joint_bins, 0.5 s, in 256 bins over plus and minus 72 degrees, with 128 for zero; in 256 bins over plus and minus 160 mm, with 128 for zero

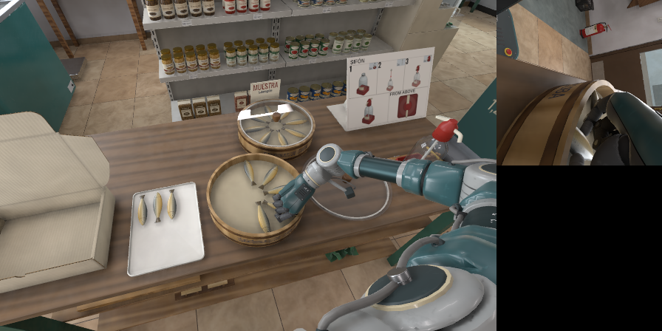R joints 23 73 -53 88 128 -59 -147, 415 -306 846, 44 27 -85, -51 86 2, 12, tips 17 28 106, 18 66 107, 6 45 65, -10 42 58, -22 41 52. Torso joints 779. Base. Camera 120 -42 1497, 58 -30 -76, -47 -88 0

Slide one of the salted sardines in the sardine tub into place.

129 134 131 138 129 130 136 51 128 122 129 127 135 129 128 127 131 128 128 131 128 127 130 128 128 128 128
